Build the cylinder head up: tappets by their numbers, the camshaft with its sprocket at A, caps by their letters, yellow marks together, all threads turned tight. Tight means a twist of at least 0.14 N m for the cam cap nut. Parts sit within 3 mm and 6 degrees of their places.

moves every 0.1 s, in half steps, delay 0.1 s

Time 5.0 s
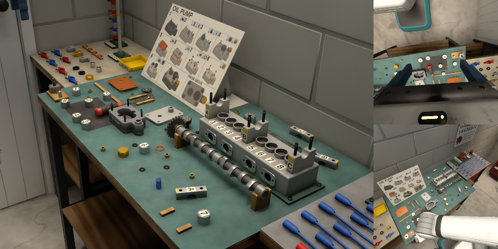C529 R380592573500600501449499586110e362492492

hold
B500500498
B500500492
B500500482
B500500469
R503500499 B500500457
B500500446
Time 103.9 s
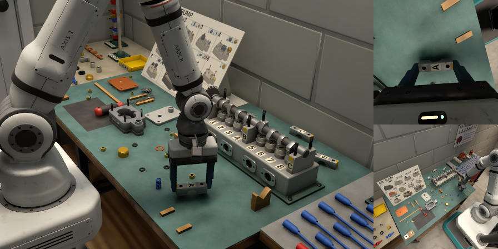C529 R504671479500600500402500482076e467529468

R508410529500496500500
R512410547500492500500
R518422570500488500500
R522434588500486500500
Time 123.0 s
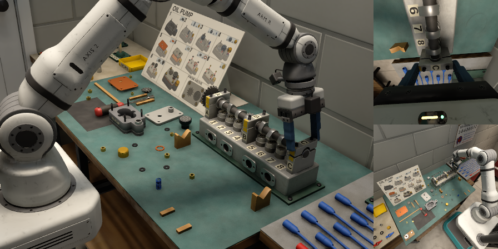C529 R571646489515597481582499558075e486544475

R500500500500500500500
hold
R500500500500500500511
hold
hold
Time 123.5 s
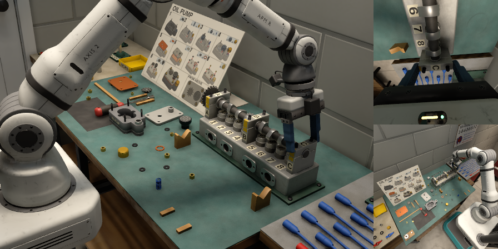C529 R571647489514597481582499558076e486544475

hold
R498496499
R500484500
R500466504500496500500
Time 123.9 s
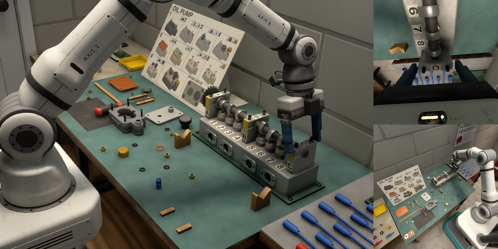C529 R571647489515597481582499558086e486544475

R495444522500480500500
R490434546500458500460
R484454575500434500460
R479488593500418500460
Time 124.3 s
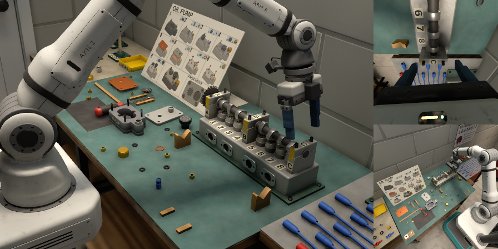C529 R570637493517597483572499569086e481540475

R478514604500410500460
R477518605500408500460
R476520604500406500461
R474522603500406500500
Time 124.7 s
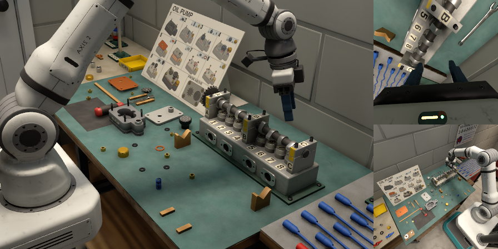C529 R566637514524597496519500598054e476538480

R474522603500408500500
R473520605502408501500
R473520605502406501500
R472520603500406500500
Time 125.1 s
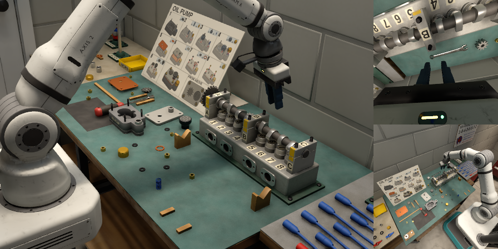C529 R560641535522597512454500589024e477541487

R470522602500406500500
R470522602502406501500
R470520602502406501500
R469520601503408499500
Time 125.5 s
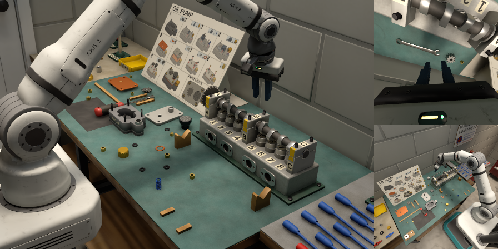C529 R554646557510597523409500541024e480548496

R469520599503408499500
R470524597502408501500
R471532595500410500500
R473546587500416500500
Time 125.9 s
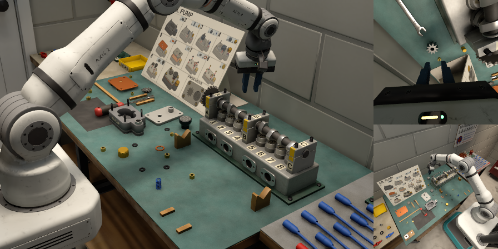C529 R547650578494597525403500476024e484561507

R478562565502436501500
R486572540502458501500
R495562518503480499500
R499544506
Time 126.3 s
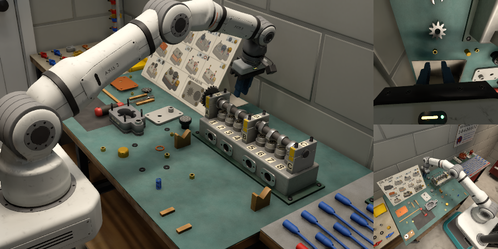C529 R543662592483597519425499434024e488581518

R500522500
R500508500500500500500
hold
hold
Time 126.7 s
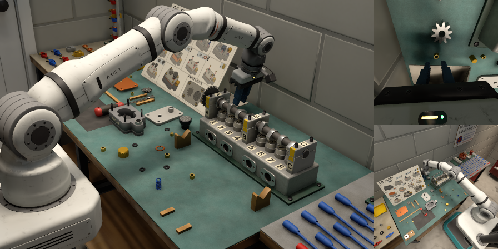C529 R543669592482597519427500432024e489585519

R498508499
R499518497
R499532497500498500500
R499536497
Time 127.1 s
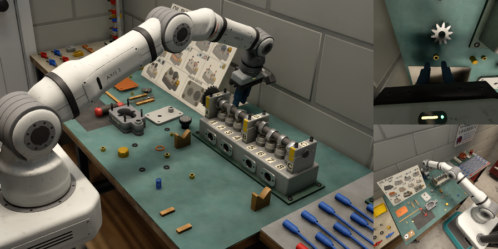C529 R542670592482597519427500432024e489586519

R499532497
R499520497500500500482
R501510498
R500504500
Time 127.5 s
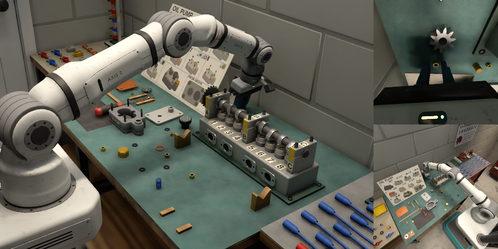C529 R542677592482597519427500431024e489589520

hold
hold
hold
hold
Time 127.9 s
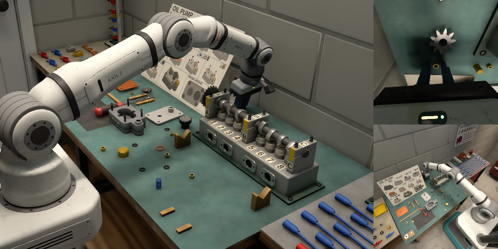C529 R542677592482597519427500431018e490589520

hold
R500496500
R500482500
R501462498
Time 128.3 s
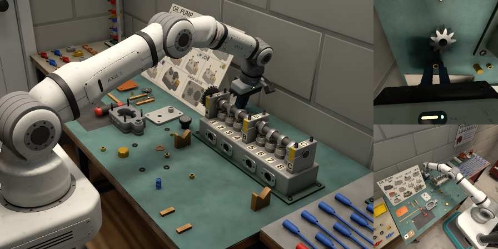C529 R542677592482597519427500431012e490589520

R500434491
R498412481
R498402465500504500500
R499406445500506500500
